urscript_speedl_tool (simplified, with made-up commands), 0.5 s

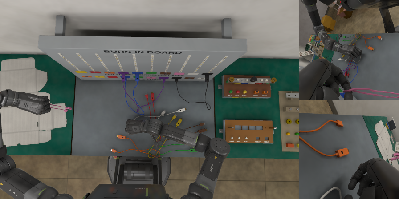R -82 1249 16, -11 94 32, -94 0 -33, 2, tips 17 35 106, 18 60 107, 7 45 67, -10 41 61, -22 40 56. L -442 957 105, 17 94 29, -86 0 51, 0, tips 16 -42 107, 19 -51 108, 7 -45 63, -10 -43 56, -22 -42 51. Base. Camera 1275, 1 99 13, 100 -1 0

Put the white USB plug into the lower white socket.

right: speedl(in_tool([0.000, -0.005, 0.000, 0.00, 0.00, 0.00]), a=5)
right: rq_move(211)
right: set_thumb([0.000, -0.006, -0.001])
right: set_index([0.000, 0.006, 0.000])
right: set_middle([0.000, -0.001, 0.009])
right: set_ring([0.000, 0.000, 0.006])
right: set_little([-0.001, 0.000, 0.003])
left: speedl(in_tool([0.000, 0.000, 0.000, 0.00, 0.00, 0.00]), a=5)
left: rq_move(255)
left: set_thumb([0.000, 0.000, 0.000])
left: set_index([0.000, 0.000, 0.000])
left: set_middle([0.000, 0.000, 0.000])
left: set_ring([0.000, 0.000, 0.000])
left: set_little([0.000, 0.000, 0.000])
set_base([0.000, 0.000, 0.000])
